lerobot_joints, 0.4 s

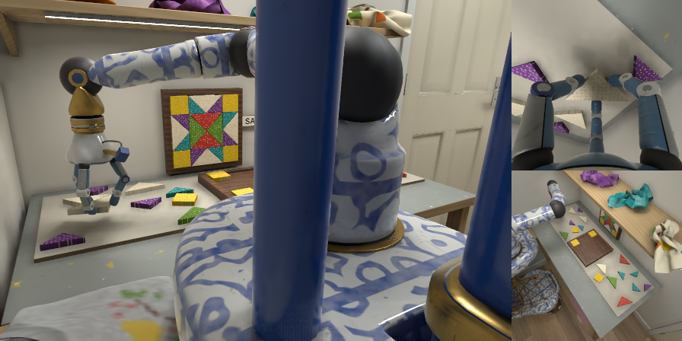R joints 16 82 81 93 -83 80 -17, 503 247 62, 1 0 -100, -6 100 0, 42, tips 0 -29 147, 25 14 146, -26 14 146. Torso joints 544. Base. Camera -238 275 339, 84 -45 -29, -47 -88 2
{"j1.pos": 15.6, "j2.pos": 82.3, "j3.pos": 80.6, "j4.pos": 93.3, "j5.pos": -83.1, "j6.pos": 80.1, "j7.pos": -16.7, "grip.pos": 30, "thumb_x.pos": 0.0, "thumb_y.pos": -29.2, "thumb_z.pos": 146.6, "index_x.pos": 25.2, "index_y.pos": 14.2, "index_z.pos": 146.4, "middle_x.pos": -25.7, "middle_y.pos": 14.4, "middle_z.pos": 146.4, "t1.pos": 544.5, "forward.pos": 0.0, "left.pos": 0.0, "turn_left.pos": 0.0}

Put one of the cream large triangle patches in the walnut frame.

{"j1.pos": 28.3, "j2.pos": 81.5, "j3.pos": 82.0, "j4.pos": 98.7, "j5.pos": -83.1, "j6.pos": 81.1, "j7.pos": -39.7, "grip.pos": 19, "thumb_x.pos": 0.0, "thumb_y.pos": -26.1, "thumb_z.pos": 145.6, "index_x.pos": 20.7, "index_y.pos": 11.8, "index_z.pos": 145.0, "middle_x.pos": -21.1, "middle_y.pos": 12.0, "middle_z.pos": 144.9, "t1.pos": 544.4, "forward.pos": 0.0, "left.pos": 0.0, "turn_left.pos": 0.0}
